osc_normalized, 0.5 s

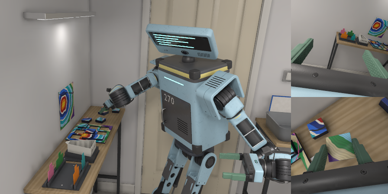R 268 -577 85, 35 -57 -74, -85 -52 1, 54. L 230 506 258, 77 -63 -7, -63 -78 5, 110. Base. Camera 919 1077 782, -49 -82 -31, -87 50 5

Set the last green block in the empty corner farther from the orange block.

[0.050, 0.158, 0.003, -0.006, -0.005, 0.551, 0.21, 0.000, 0.000, 0.000, 0.000, 0.000, 0.000, -1.00, 0.000, 0.000, 0.000]
